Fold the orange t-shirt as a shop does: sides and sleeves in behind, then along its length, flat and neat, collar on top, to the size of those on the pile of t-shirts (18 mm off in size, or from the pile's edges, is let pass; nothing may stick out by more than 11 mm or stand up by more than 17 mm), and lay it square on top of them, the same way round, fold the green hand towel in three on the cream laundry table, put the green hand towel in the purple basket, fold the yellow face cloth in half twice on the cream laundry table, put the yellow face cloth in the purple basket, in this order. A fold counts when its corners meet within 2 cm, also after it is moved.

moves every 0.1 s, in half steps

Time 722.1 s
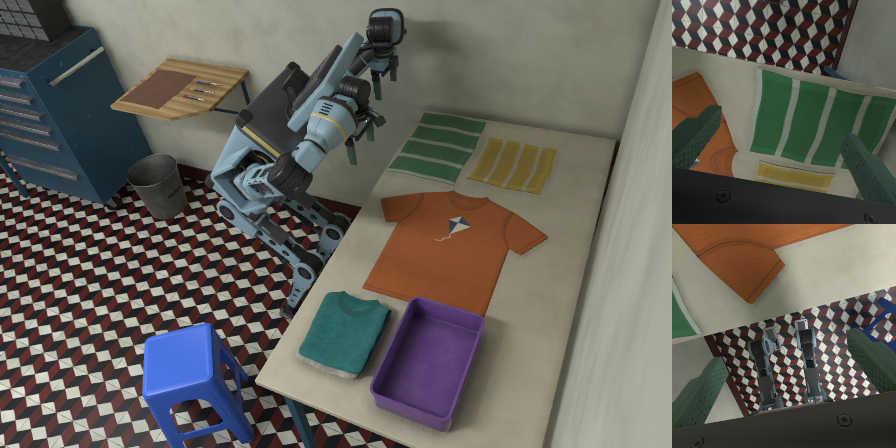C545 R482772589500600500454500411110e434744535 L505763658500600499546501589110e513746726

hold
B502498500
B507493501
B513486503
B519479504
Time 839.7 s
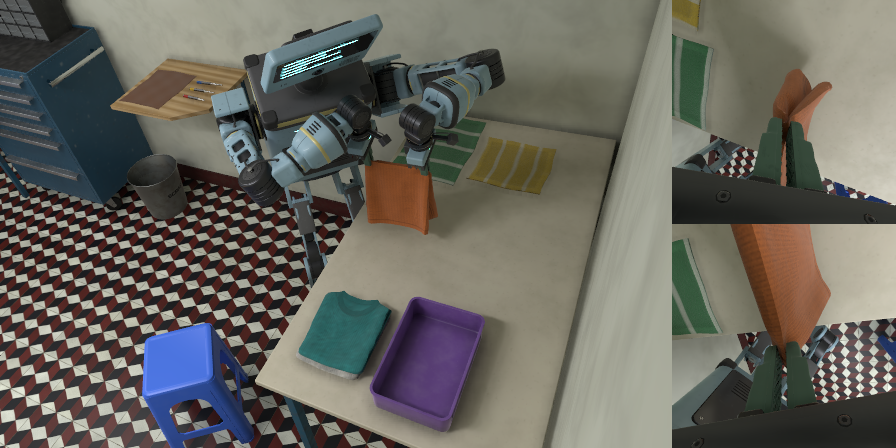C545 R487768571510597522461524411007e416740527 L527768554510597522460524411006e573718598

hold
hold
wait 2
B503497500
B509491500
B517485501
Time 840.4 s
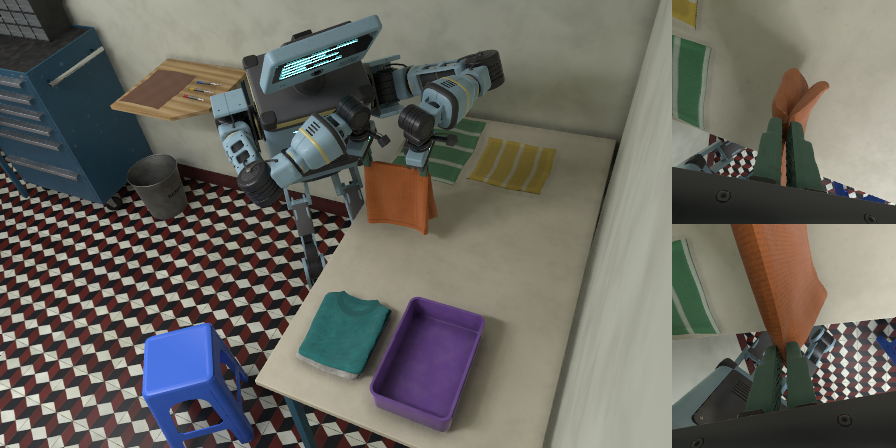C545 R486768569510597522461524411007e415740525 L526768551509597522460524411006e572718596

B523479501
B528475501
B532471501
B536468501
B538466501
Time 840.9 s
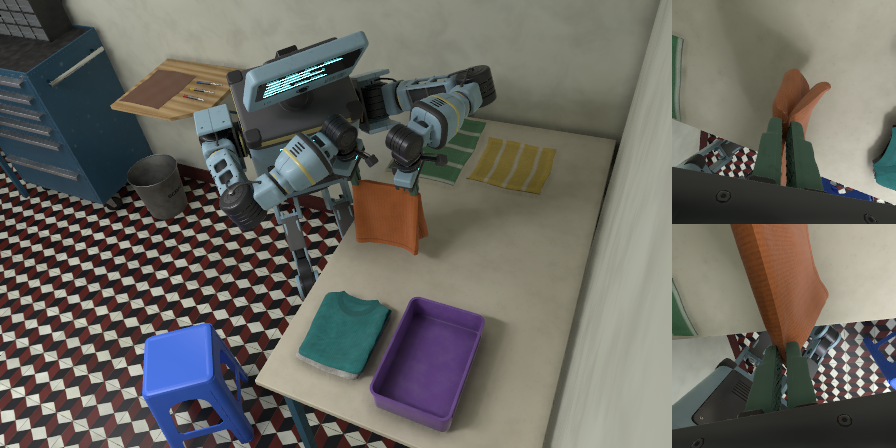C545 R476768548510597522461524411007e406740505 L516768531509597522461524411006e563718578

B539465501
B538465502
B537467502
B534469501
B530472501
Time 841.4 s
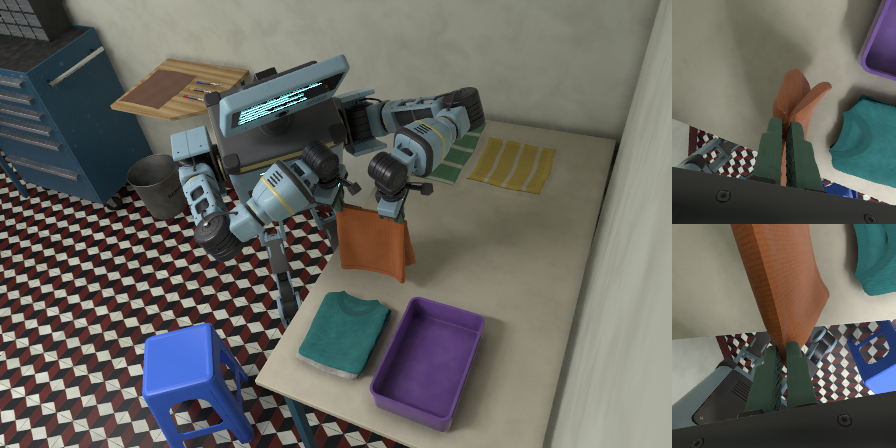C545 R465768523510597522462524411007e395740480 L504769506509597522461524411006e551718553

B526477501
B520482501
L503500504500498500500 B514488500
B507493500
hold
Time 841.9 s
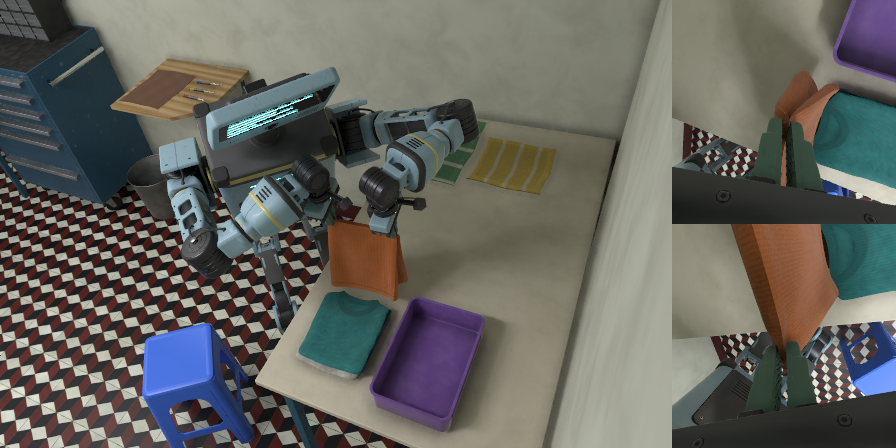C545 R460769513510597522462524411007e389740468 L500769496509597523462524411006e546718541

hold
hold
hold
hold
hold
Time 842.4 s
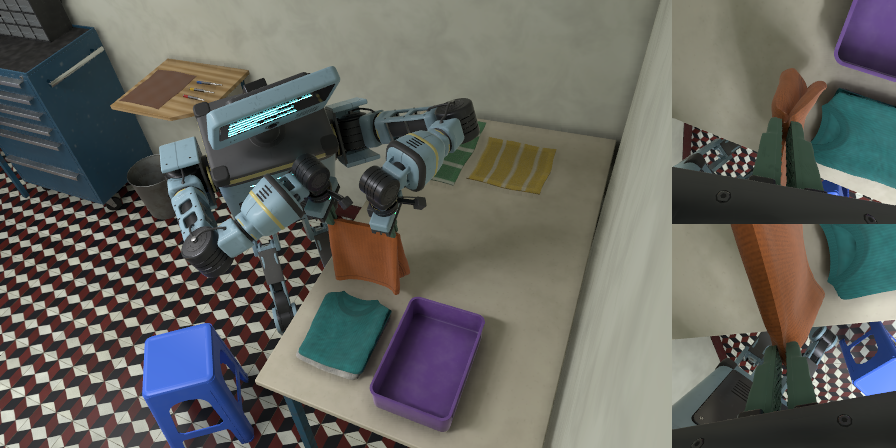C545 R460768514510597522462524411007e389740468 L500769497509597522462524411006e546718542

hold
hold
hold
hold
hold
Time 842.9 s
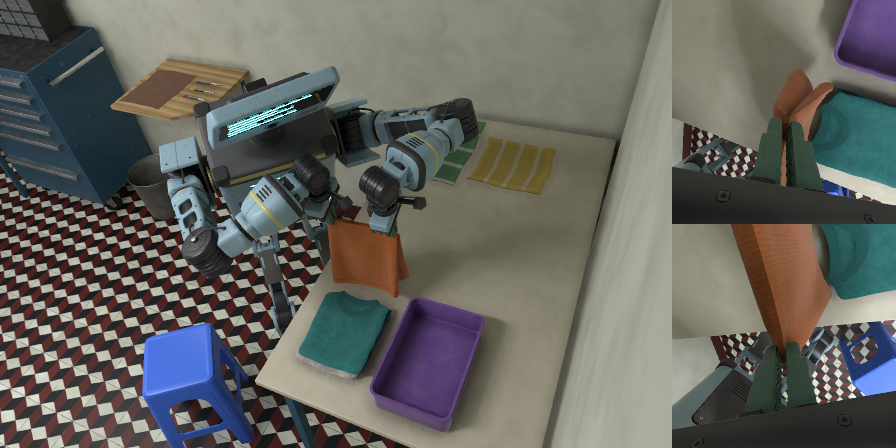C545 R460768514510597522462524411007e389740468 L500769497509597522462524411006e546718542

hold
hold
hold
hold
hold
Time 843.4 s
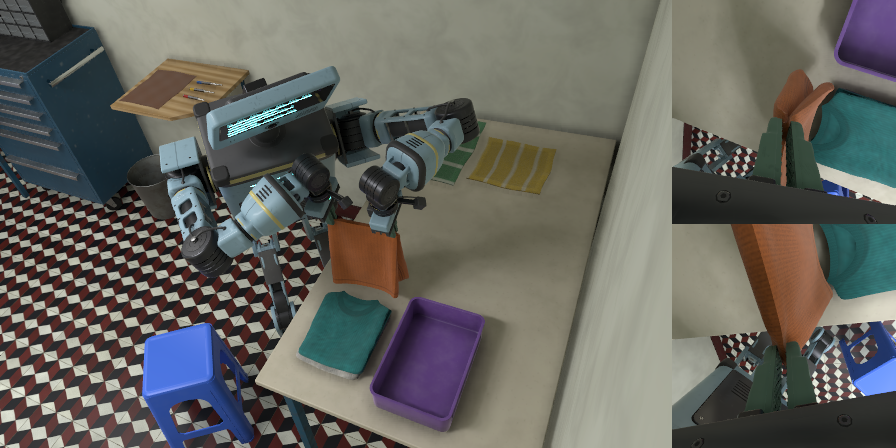C545 R460768514510597522462524411007e389740468 L500769497509597522462524411006e546718542

hold
hold
hold
hold
hold
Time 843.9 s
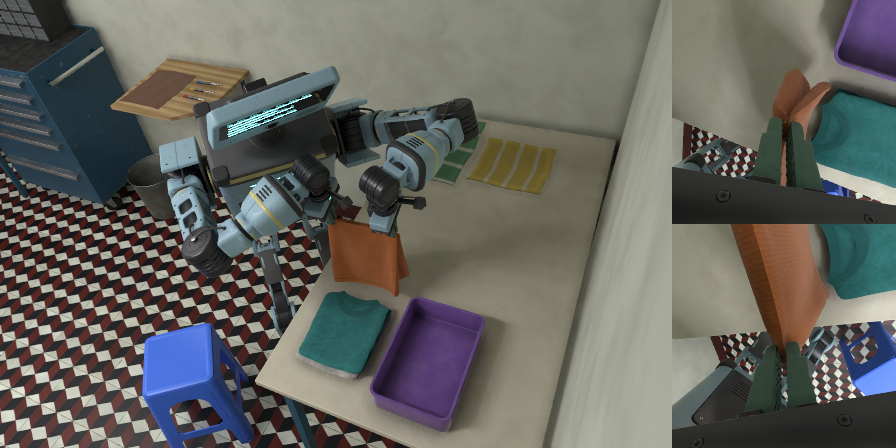C545 R460768514510597522462524411007e389740468 L500769497509597522462524411006e546718542

hold
R499506506 L499506504
R498514512 L495514509498500500500
R497520517498500502500 L494520511
R494524515496500503500 L494524513498502500500
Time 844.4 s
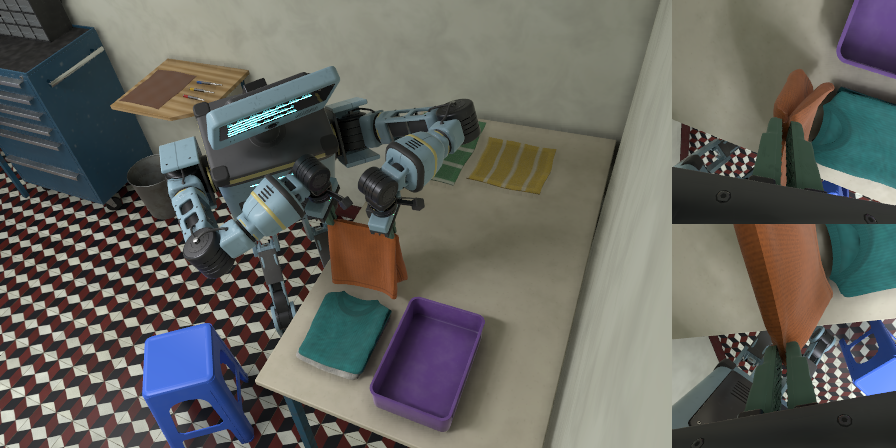C545 R460772517509597521462523410007e390741468 L499772499509597521462523411006e547719542

R492526511496502501500 L494526511496502503500
R493526507496502501500 L493526505
R493524497496500503500 L493524495496500501500
R491522485496500503500 L491522485496500501500
R488518474496500503500 L488518474496500503500
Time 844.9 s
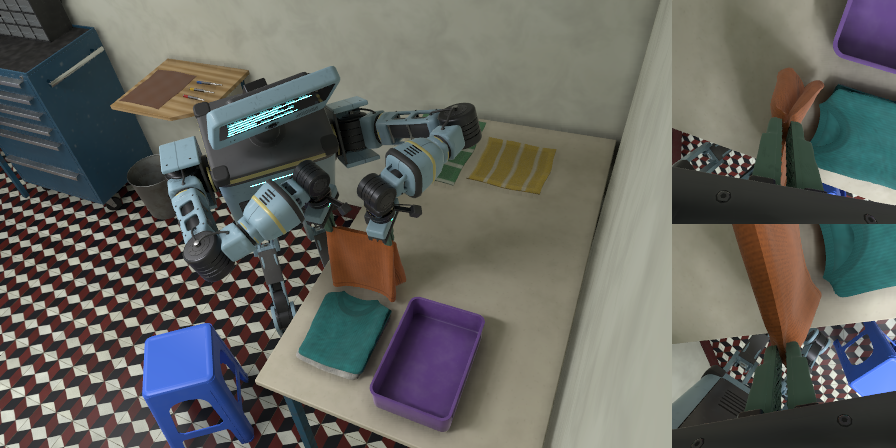C545 R457778516508598517461519410007e389744468 L497778498508598518461520410006e547722542

R485514468496500503500 L484514466494500503500
R484508466 L484508466
R485504468 L485504468
R485502468 L485502468
R485502468 L485502468
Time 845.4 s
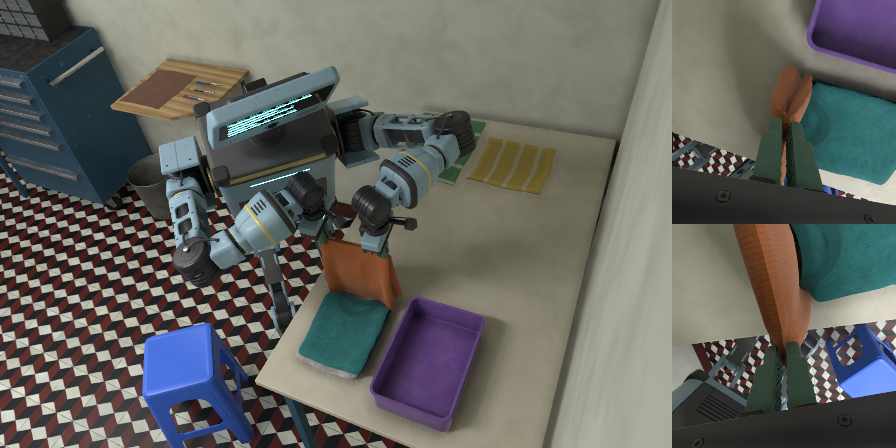C545 R453780507507598516460517410007e383745466 L493780488507598516461517410006e543723535

R487502468 L487502468
R487504468 L487504468
R485506470 L487506470
R485510470 L485510470
R488510474 L487510472
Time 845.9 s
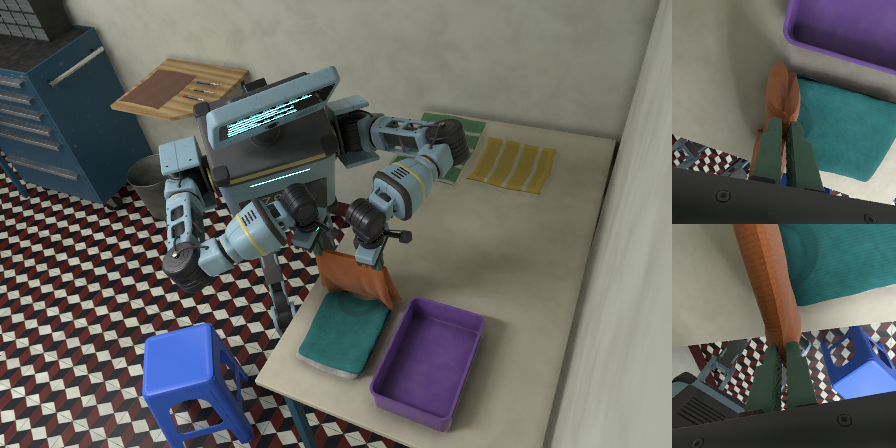C545 R450782498507598516460517410007e376747464 L489782480507598516461517410006e538724528

R490510475 L488512476
R493510481 L491510481
R494508487 L494506487e490498491
L499502494e493492497
Le500496502
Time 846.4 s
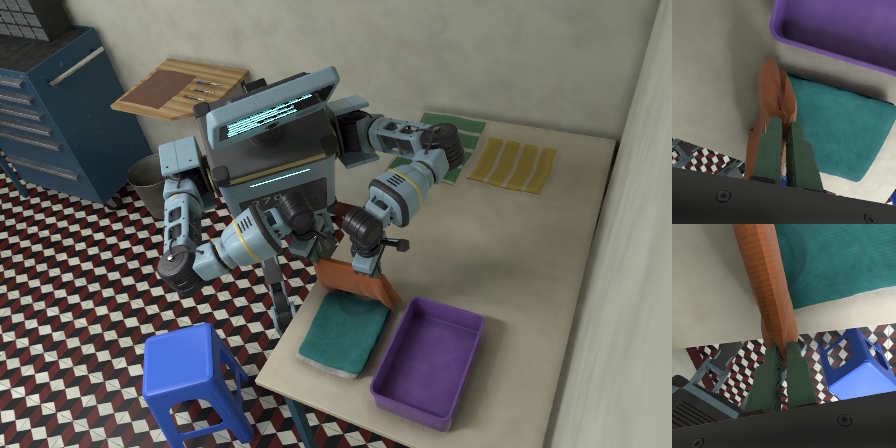C545 R448784494507598516460517410007e372749463 L487784476507598516461517410006e534724524

hold
hold
hold
hold
hold
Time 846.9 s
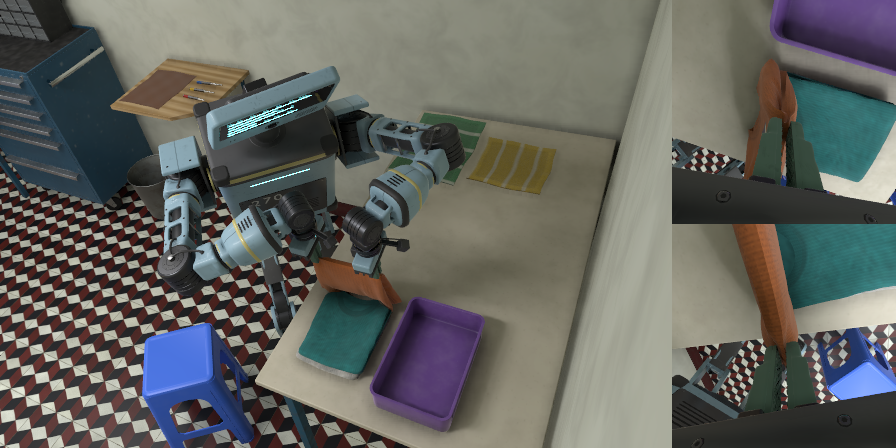C545 R448784494507599516460517410007e372749463 L487784476507599516461517410006e535724525

L500500500
hold
hold
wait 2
R497504494 L497502494
R496506490 L494506491
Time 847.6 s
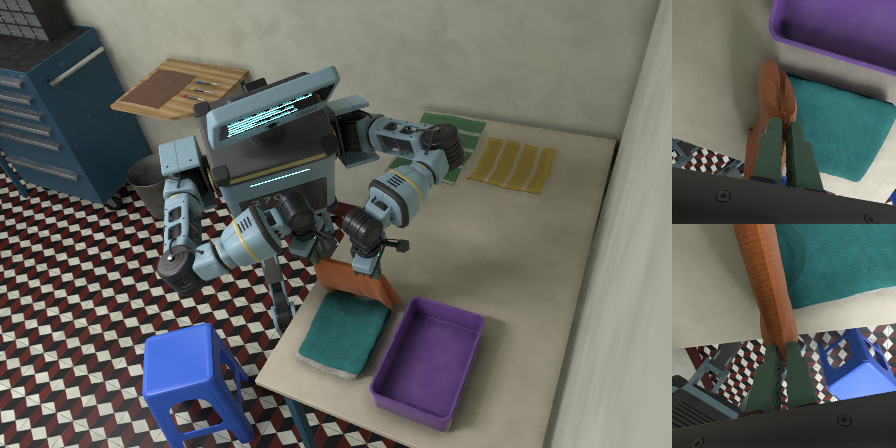C545 R448784494507599516460517410007e372749463 L487784475507599516461517410006e534724524

R493510485 L493512485
R491514481 L493514481
R490518477 L490518477
R488518476 L488520476
R488520476 L488520476
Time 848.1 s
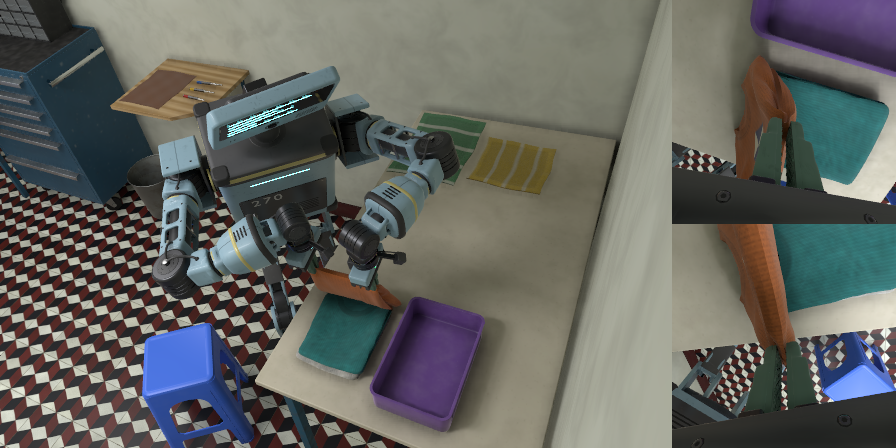C545 R445789488507599516460517410007e368751463 L485789470507598516461517410006e530727520

R488520476 L488518476
R490520475 L490520477
R490520475 L490522477
R490522477 L490522475
R488522478 L488522476
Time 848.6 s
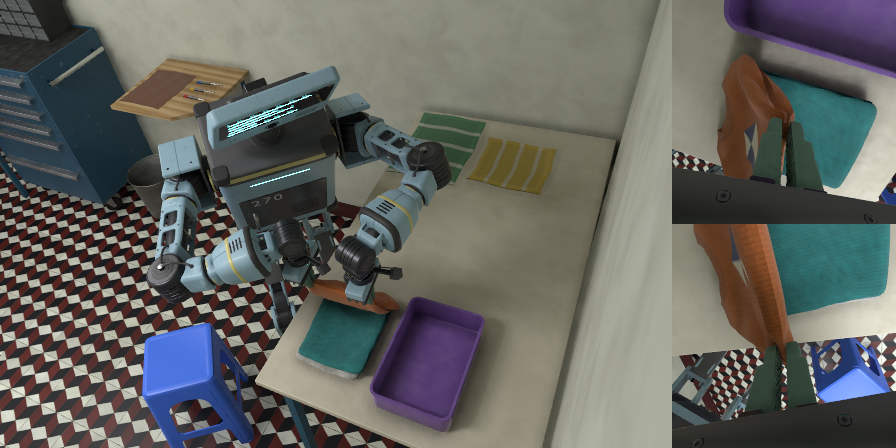C545 R442795482506598516460517410007e364755462 L482795463507598516461517410006e525730515

R490522477 L488520478
R490522477 L489522480
R491522479 L491524479
R491522479 L490524477
R490524477 L490524477
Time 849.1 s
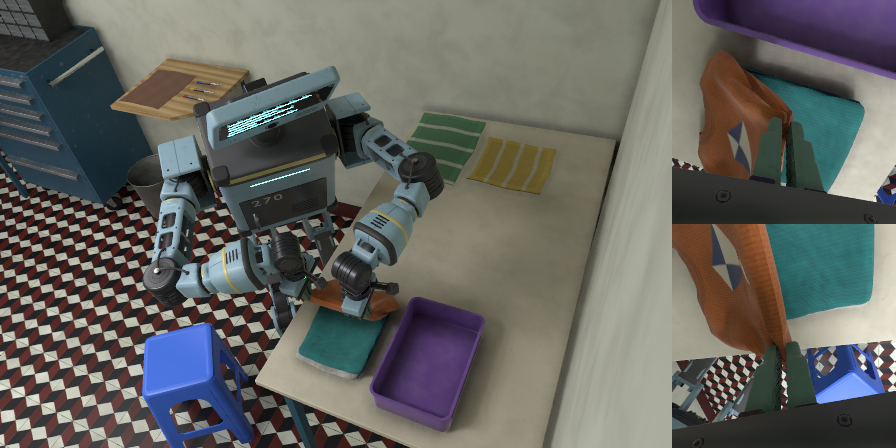C545 R440801476507599516460517410007e360758463 L479801457507598516461517410006e520734511

R490524477 L491524479
R491524479 L491522479
R491524479 L491524479
R491522479 L491524479
R491522479 L490524477
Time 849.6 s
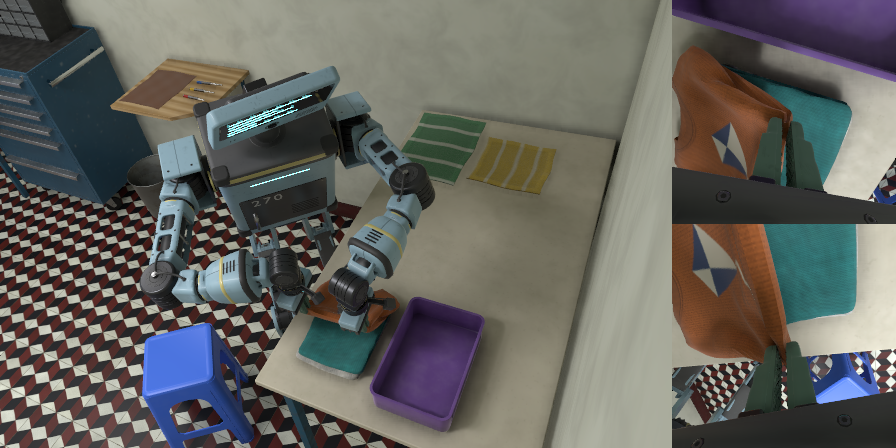C545 R437807470507599516460517410007e357761463 L477807451507598516461518410006e514739507

R491524479 L490524477
R491524479 L491524479
R490524477 L489524480
R491524479 L491524479500500502500
R491524479 L491524479
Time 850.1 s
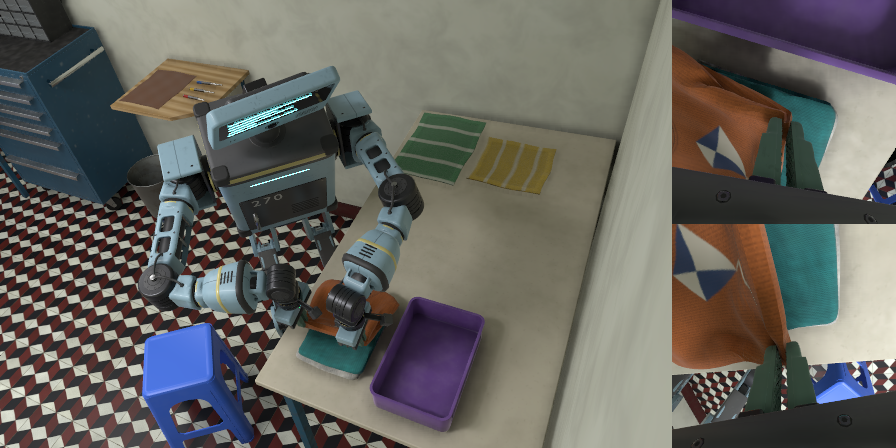C545 R435814464507599516460517410007e354764464 L474814445507598516460517410006e506744503

R491524479 L491524479
R491524479 L491524479
R491524479 L489524480
R491524479 L489524480
R491522479 L491524479
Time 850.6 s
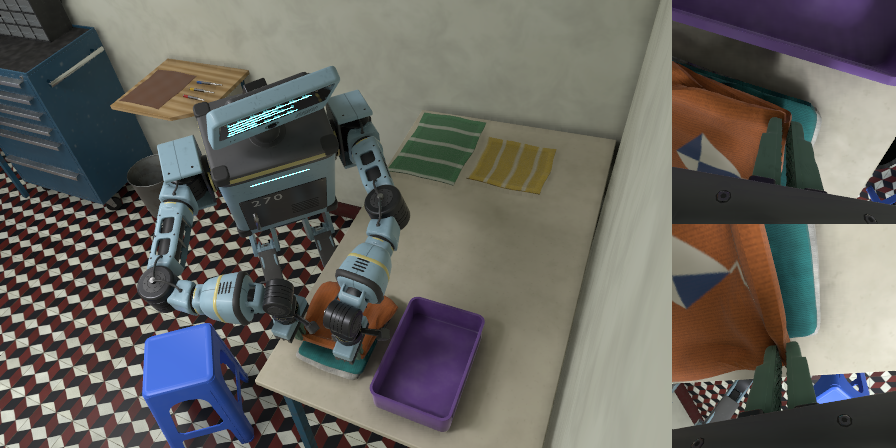C545 R432821458506599516460517410007e352766464 L471821440507598516460518410006e497750501

R491522479 L492522479
R493520481 L493520481
R494514487 L494516487
R496510490 L494510491
hold
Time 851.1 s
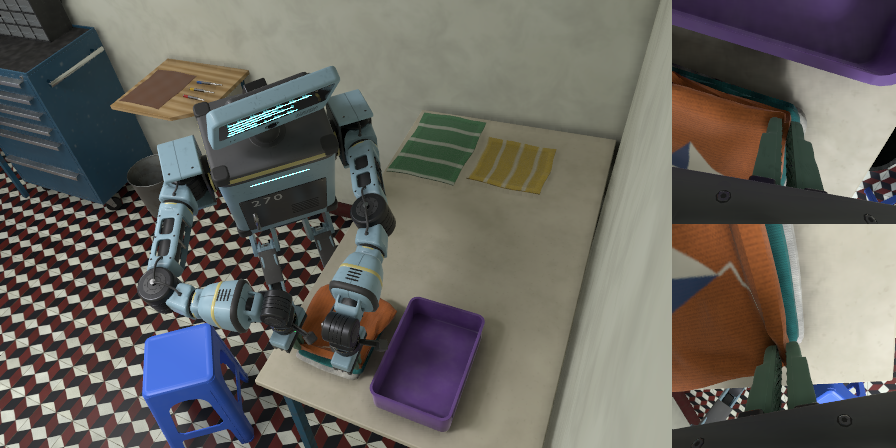C545 R430825454506599516460517410007e352768465 L470825436507598516460518410006e488755500

hold
hold
hold
R500500500500500500505 L500502498500500500506
hold
hold
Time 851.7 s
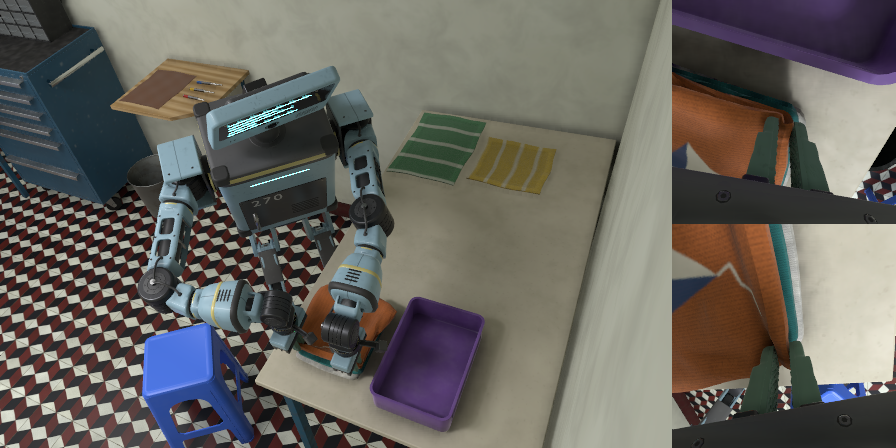C545 R431825454506599516460517410012e352768465 L470825436507598516460518410012e487755500

hold
hold
hold
hold
hold
hold
hold
hold
hold
hold
hold
hold
hold
hold
hold
hold
hold
hold
hold
hold
hold
hold
hold
hold
hold
hold
hold
hold
hold
hold
hold
hold
hold
hold
hold
hold
hold
hold
hold
hold
hold
hold
hold
hold
hold
hold
hold
R500500500500500500505 L500500500500500500505
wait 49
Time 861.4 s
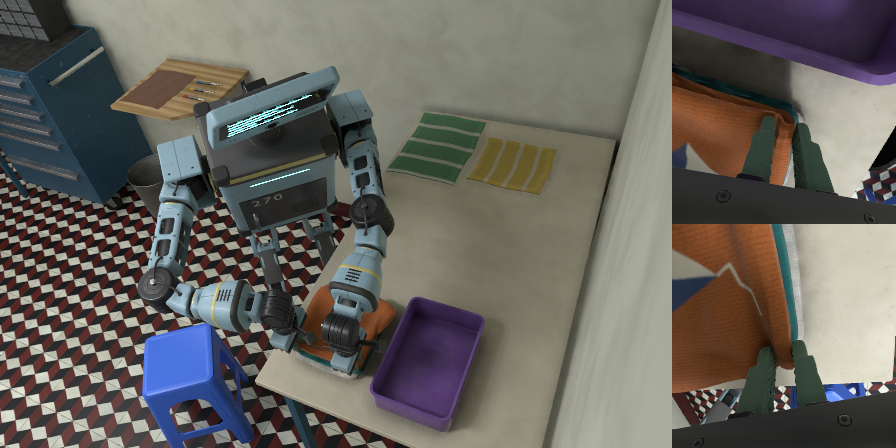C545 R431825454506599516460517410017e352768465 L470825436507598516460518410017e487755500

R500500500500500500505 L500500500500500500505
hold
hold
hold
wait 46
R500500500500500500505 L500500500500500500504
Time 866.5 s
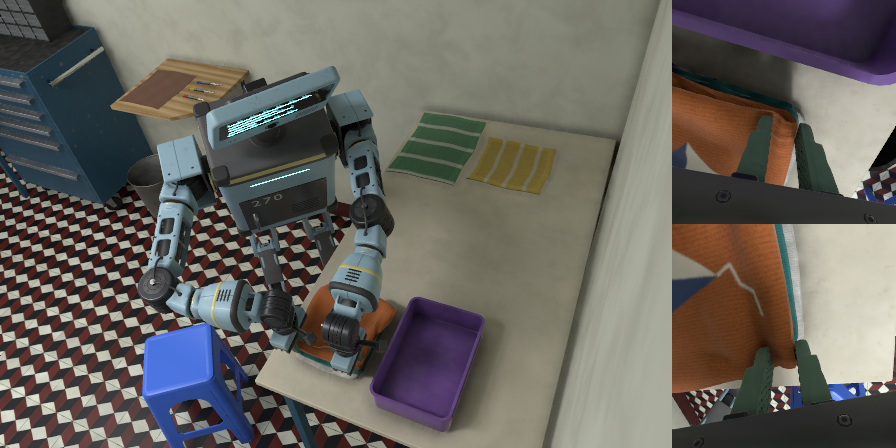C545 R431825454506599516460517410022e352768465 L470825436507598516460518410022e487755500

hold
hold
hold
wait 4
R498480498 L500478498498500500503
R497458496498500500503 L499458496
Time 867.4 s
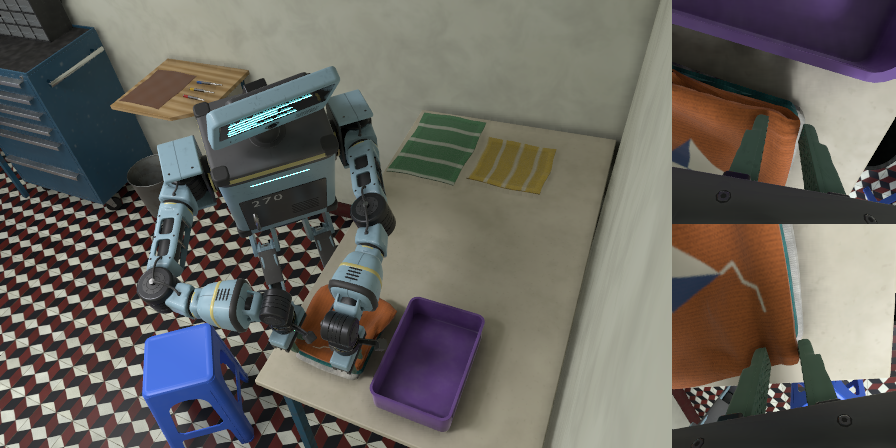C545 R430822454506599516460517410027e351767465 L470822435507599515460517410029e488754500

R500448498496500501500e499466492 L500448498496500503500
R501454504494500503500 L501454504496500503500
R501470504 L503470506
L500490502498500500500
hold
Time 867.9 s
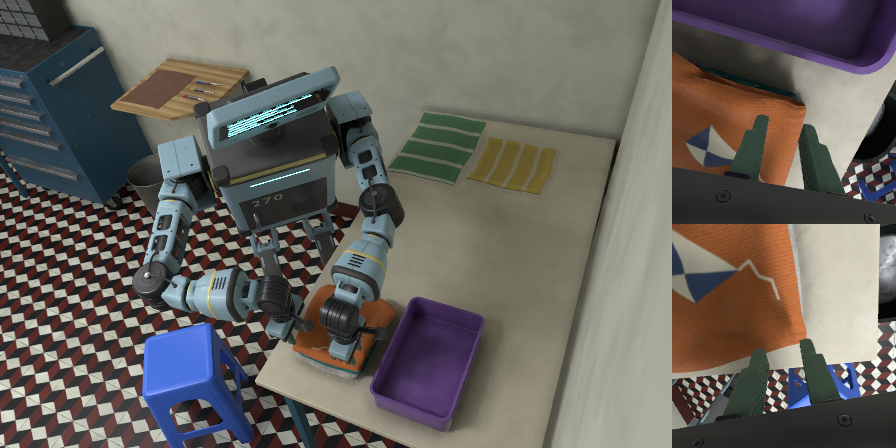C545 R430814454505599512460514409030e351762463 L470814436506599512460514409029e494748500

hold
hold
hold
R500496512498500500504 L509496507498500502504
R498492525496500501511 L519492515496500503511
R498488539494500503500 L532486525494500503500
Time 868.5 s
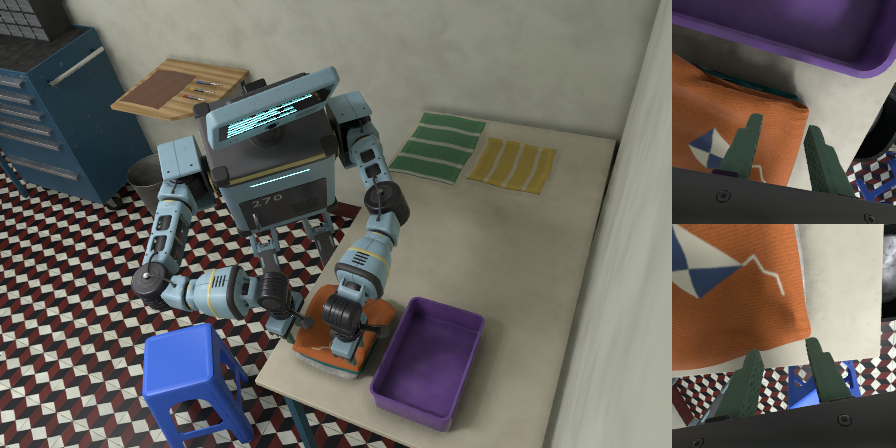C545 R430813457505599511460512409041e351761463 L472813437505599511460512409040e499746501

R498486551494500503509 L542486532494500503509
R500488559492500503500 L547486539492500503500
R502490562491500506503 L548490543492500503504e583474539
R507494566493500505500 L547494549494500503500
R509500569496500503503 L545498553496500503503
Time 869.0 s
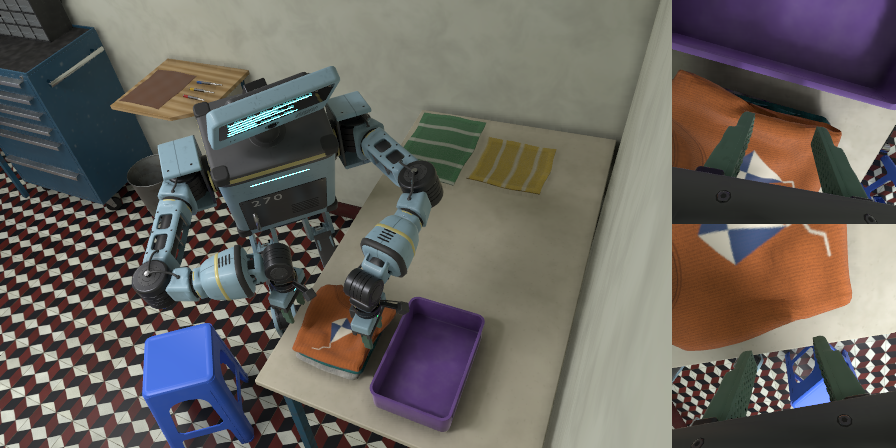C545 R430810473502600504460504408053e352760463 L484810449502600504460505409053e521740511

R511504569496500501500 L543502554496500503500
R513502567496500501503 L543502554496500503500
R514504563498500502500 L539504552496500501500
R515506556498500502500 L534504547498498500503
R511504543 L524504537498500500500
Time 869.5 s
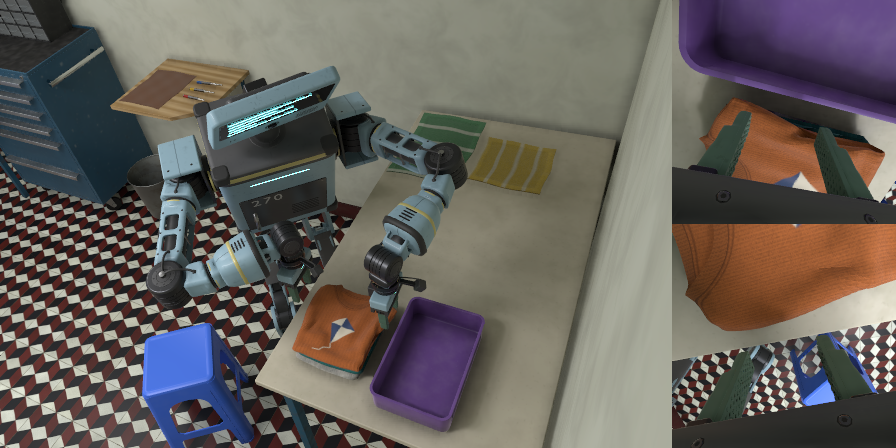C545 R434811491500600501460501408059e361762463 L494811463500600501460501408059e537739523

R509504529498500500500 L516504526
R505502515 L508502513500500500500
L503502504
R500500500
hold
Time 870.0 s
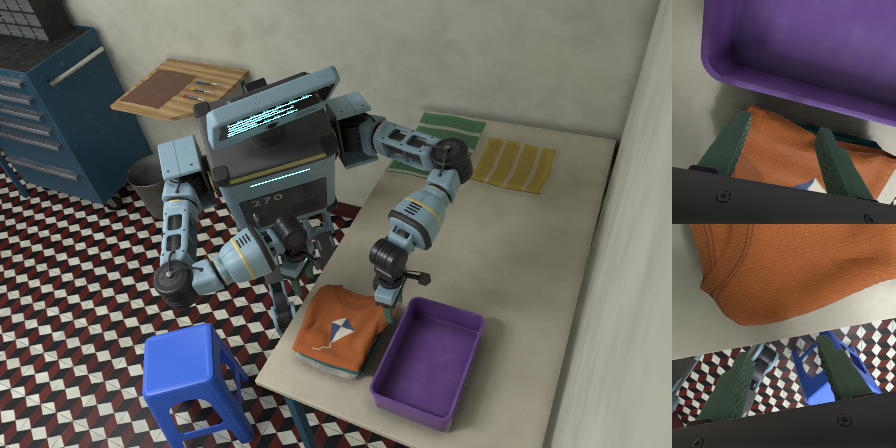C545 R435811495500600500460500408059e364762464 L496811467500600500460500408059e540739527

hold
R498506500 L497504494500502500500
R496512501 L496510488500504500500
R496518501500502500500 L493518483500506500500
R494524501 L492524479500508500500
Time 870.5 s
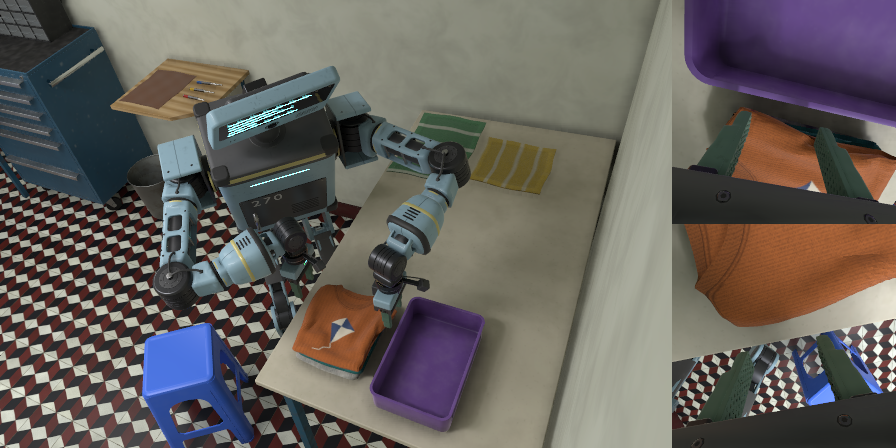C545 R434814495500600500459500409059e363763464 L495814464500600500457500410059e539740525

R496530501 L493532483500508500500
R498534500500502500500 L496536490500506500500
R500538500 L499538496
R500540500 L500538500e495514495
R500540500 L500538500e498512498
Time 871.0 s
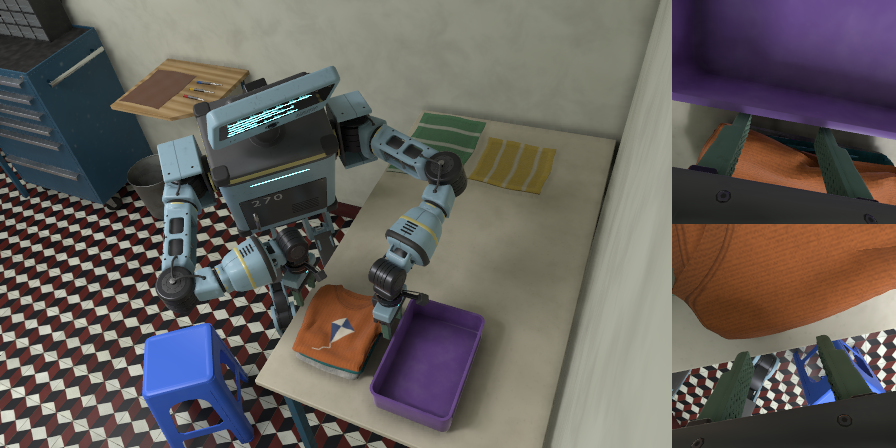C545 R434824495500600500458500409059e362769465 L495824462500600500453500412059e536745522

R500536500 L500534500e495514495
R500528500 L500528500
R500520500 L500518498
R500510500 L500510500
hold
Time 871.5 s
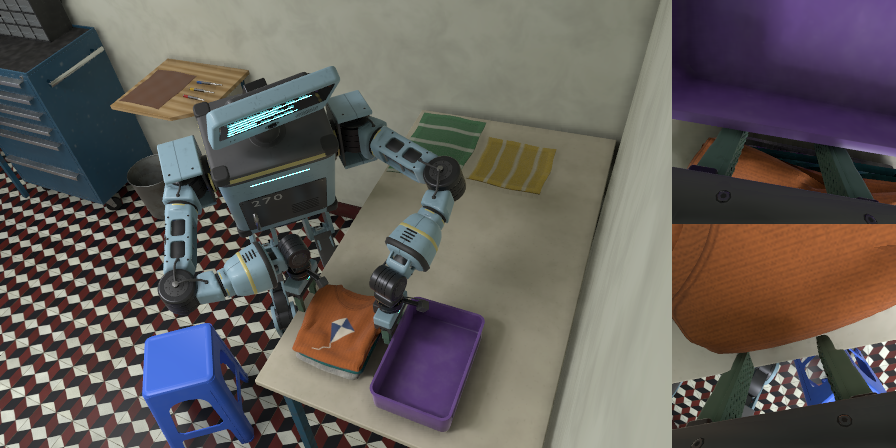C545 R434830495500600500458500409059e362772466 L495830462500600500453500412059e535748521

hold
R502500500 L498500502
R506500497500502500500 L494502503500502500500
R508500497 L492502503500504500500
R509502494500504500500 L490502504
R511502494500506500500 L491500506
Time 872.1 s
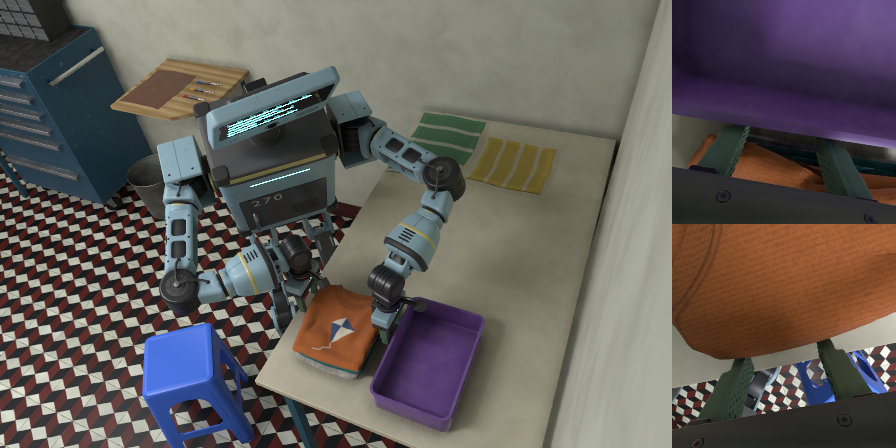C545 R435830494500600500456500410059e363772466 L493830463500600500452500412059e535748521

R513500494500506500500 L489500506
R513498494500506500500 L489500506500496500500
R513500494500506500500 L489500506500494500500
R513500494500506500500 L489500506500494500500
R513500494500508500500 L489500506500496500500
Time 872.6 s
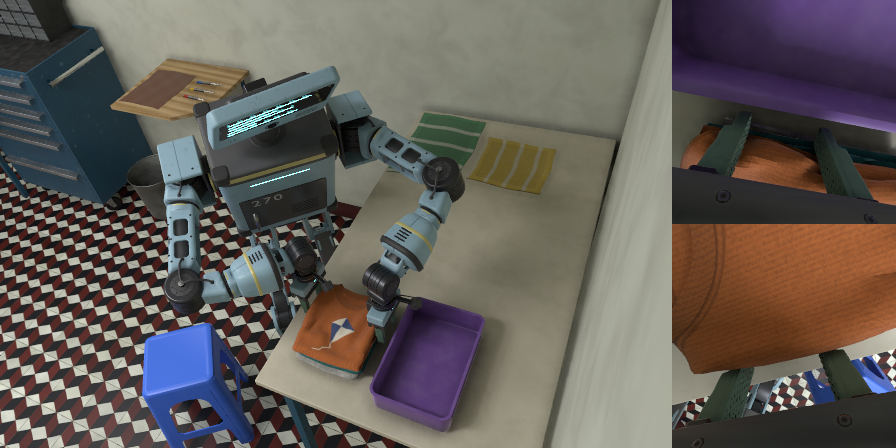C545 R439830493500600500451500413059e366773466 L490830464500600500455500411059e535748520

R513498494500508500500 L489500508500496500500
R517498491500508498500 L484500511500494502500
R520498489497508496500 L480502513503494504500
R524498484497508494500 L476504514503494506500
R526498484495510495500 L472506517
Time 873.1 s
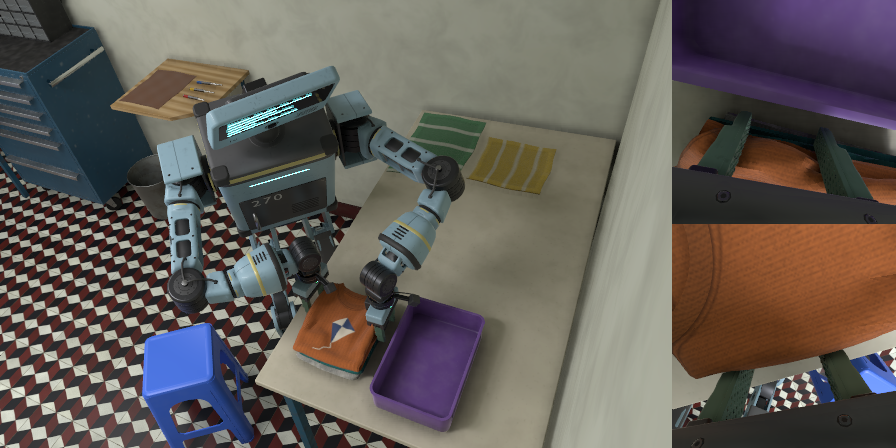C545 R439831493497600502449500414059e368773467 L490829464503600498458500409059e535747520

R527498481 L470506517
hold
L468508517506494509500
R523498482492512489500
hold
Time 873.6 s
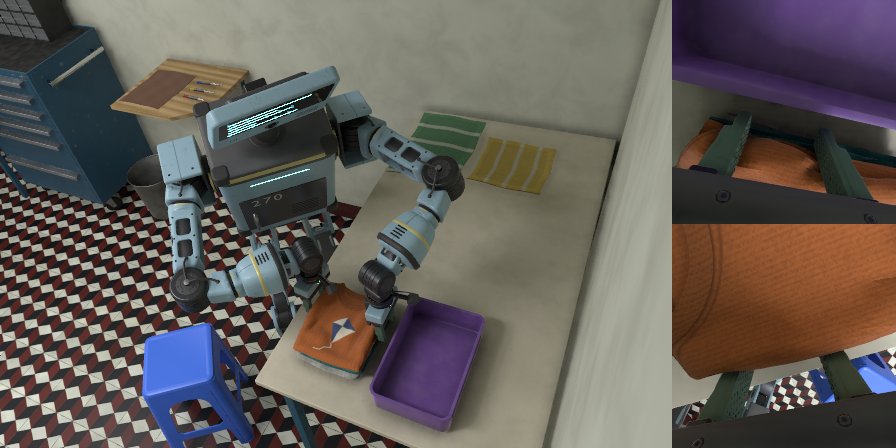C545 R440830493495600503449500414059e369773467 L490829464505600497457499410059e535747520

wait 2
R521498482492510489500 L470508517
R518498485492508489500 L474508514
R514498486492506489500 L480506511
R508498489494504491500 L487506508
R503498491494502491500 L493504505
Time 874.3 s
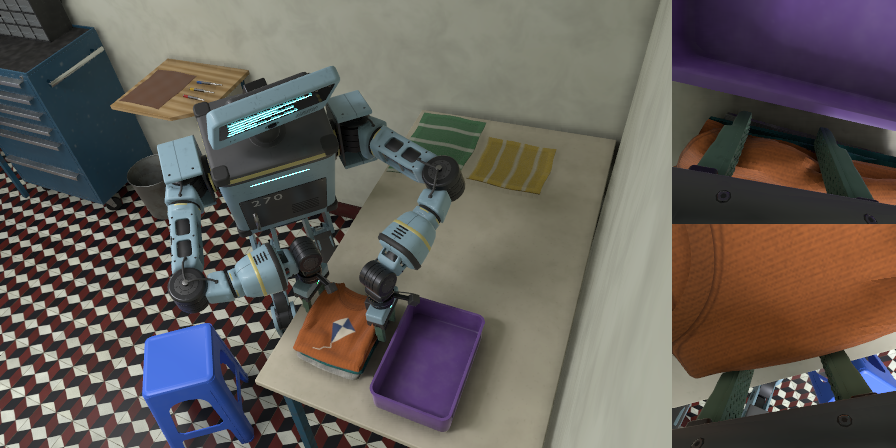C545 R440830493497600502450500413059e368772466 L491829464503600498458500409059e535747520

R499500496495500493500 L498504502
R496500499497498496500 L500502500
R496500501498496498500 L502498498
R496498501 L504496497
R498496500500498498500 L502494500
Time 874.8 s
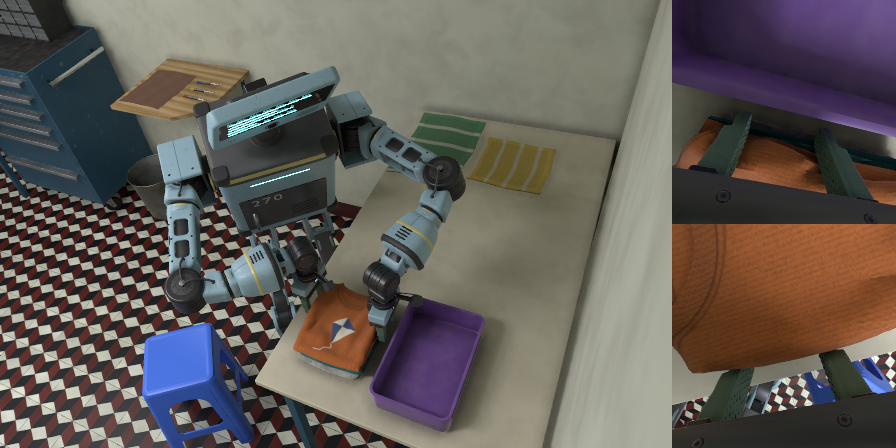C545 R439830493500600500453500412059e366772466 L491829464500600500459500409059e535748521

R500492500 L500492500
R500488500 L500492500
R500488500 L500492500
R500492500 L500494500
hold
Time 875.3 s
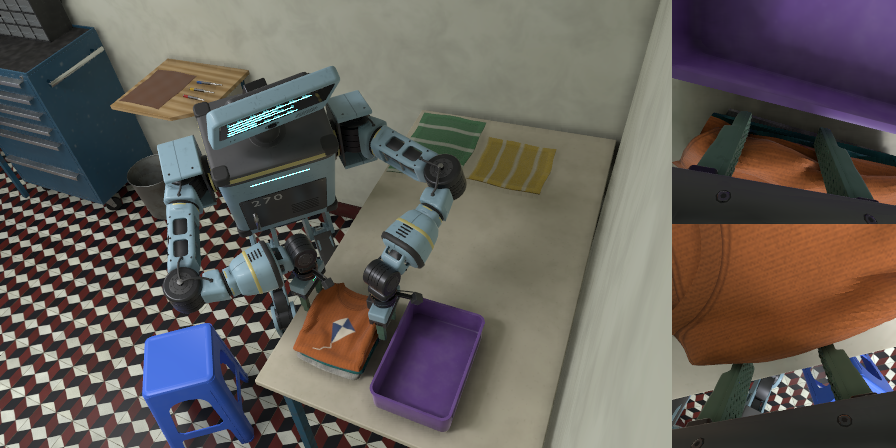C545 R439827492500600500453500412059e366771466 L491827464500600500460500408059e536747521

hold
R500500500
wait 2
R504498497 L496498501
R508498497500502500500 L492498503500498500500
R510498496500504500500 L491498506
R510498496500504500500 L493498505
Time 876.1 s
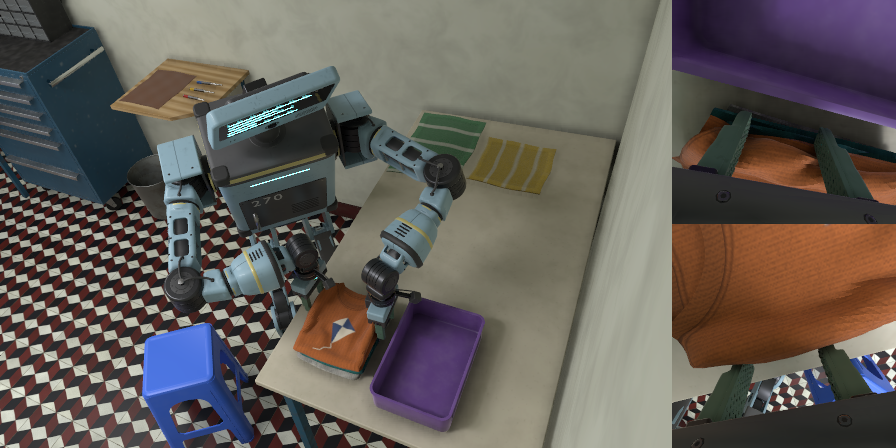C545 R440827492500600500452500412059e367771466 L490827465500600500461500408059e535746521

hold
hold
hold
hold
R502500498500502500500 L498500500500498500500
R504500497500504500500 L496500503
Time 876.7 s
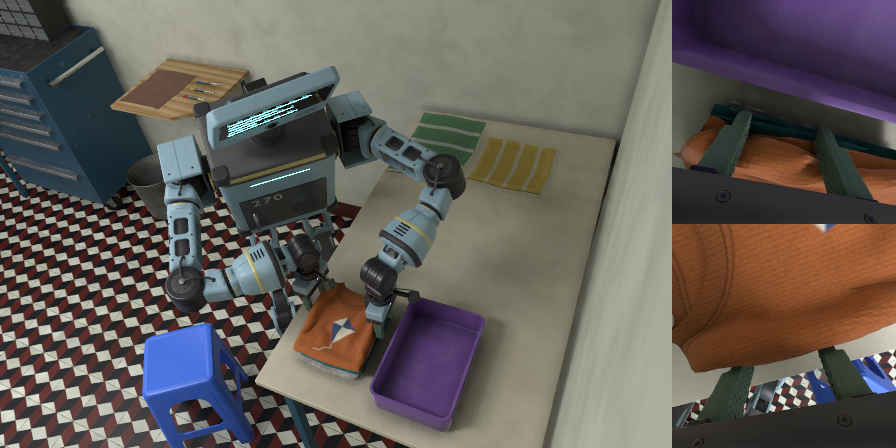C545 R441827491500600500450500413059e367770466 L489826465500600500461500408059e535746521

R506500497500504500500 L494500503500498500500
R508500497500506500500 L493500505500496500500
R510500496500508500500 L491500506500496500500
R512500496500508500500 L491500506500496500500
R510500496500506500500 L491500506500496500500
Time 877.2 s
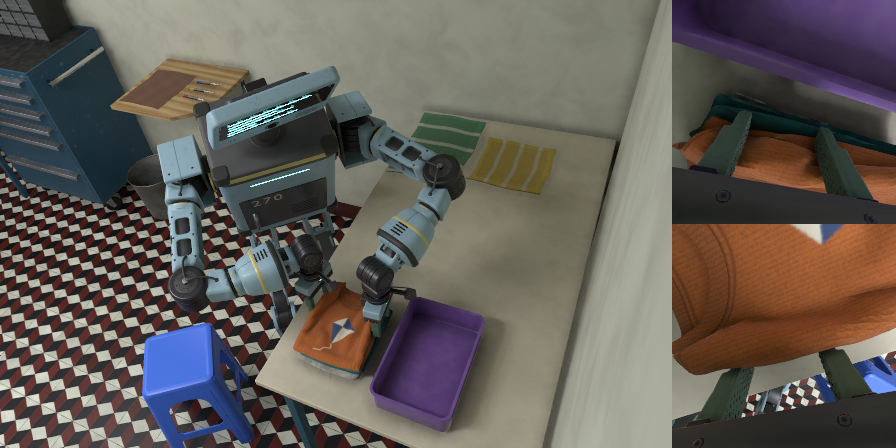C545 R444827490500600500445500417059e369771466 L487826467500600500464500407059e535746521

R508500497500506500500 L491500506500496500500
R508502497
R506502497500502500500 L496500503502498500500
R502500498500502500500
hold
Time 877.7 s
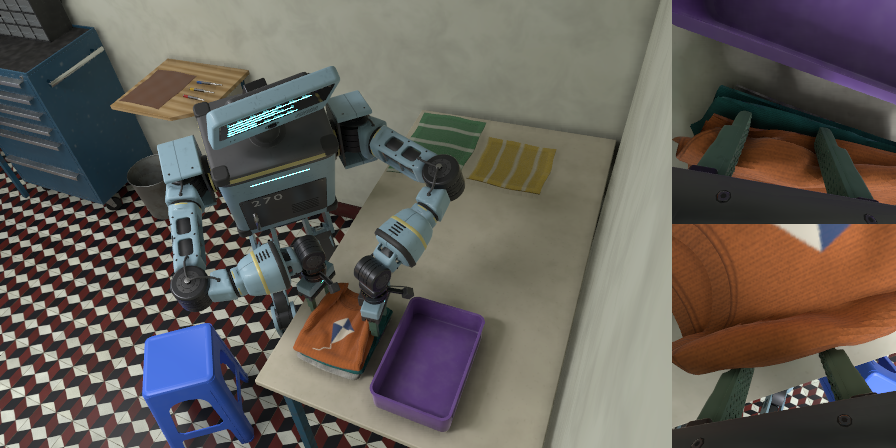C545 R445827490500600500442500418059e371771466 L485826467500600500466500406059e535746520

R500500500
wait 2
R504500497500502500500 L498502500500496500500
R508500497500504500503 L494502503500494500500
R508500497500506500503 L493500505500494500500
R508500497500506500500 L495500505500494500500
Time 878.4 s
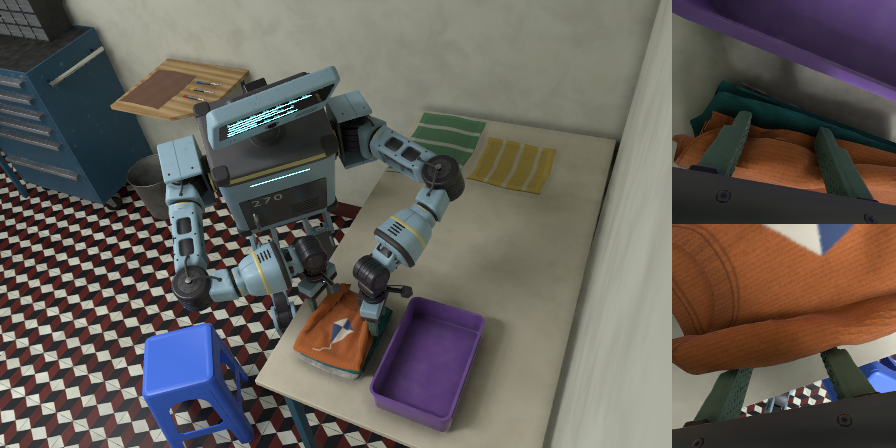C545 R446827489500600500440500420062e371771466 L485826468500600500469500405059e534746520

R506500497500504500497
L498500500500498500500
hold
hold
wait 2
R500500500500500500503
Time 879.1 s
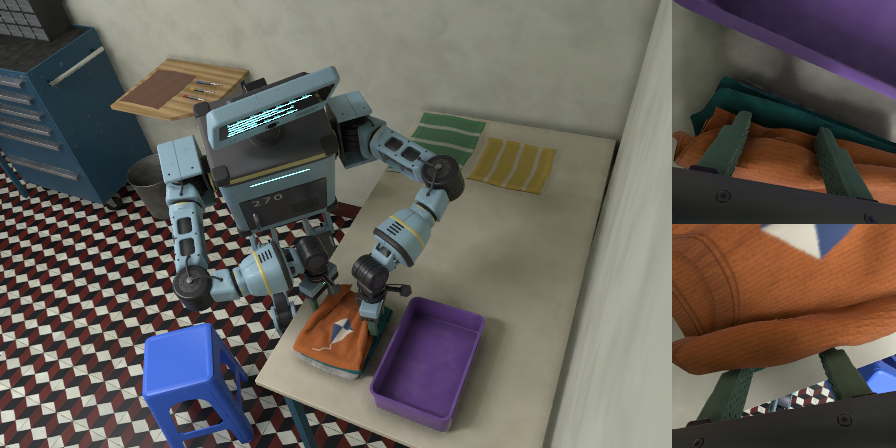C545 R447827489500600500439500421059e372771467 L484826468500600500471500404059e534746520

hold
R496500503500498500500 L504500497500502500500
R491500506500494500497 L509500494500504500500
R485500507500492500500 L513500492500508500500
R481498509500490500500 L516498489500510500500
